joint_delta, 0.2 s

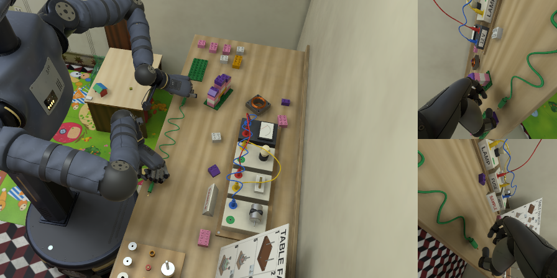R joints 85 9 -119 115 50 -111 105, 407 -108 43, -4 -56 -83, 100 -9 1, 13, tips 17 28 106, 18 67 108, 7 44 74, -10 40 66, -21 39 59. L joints 46 59 -78 129 9 -95 54, 441 292 47, 5 57 -82, -100 8 0, 13, tips 18 -28 107, 17 -67 108, 6 -43 74, -10 -40 66, -21 -39 60. Torso joints 683. Base. Camera 644 -663 1104, -6 58 -81, 99 15 4

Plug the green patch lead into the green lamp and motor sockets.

R498493494496503497501499t500500500i500500500m500500500r500500499l499500500 L498495494495492499499501t500500500i500500500m500500500l500500500 B500500500
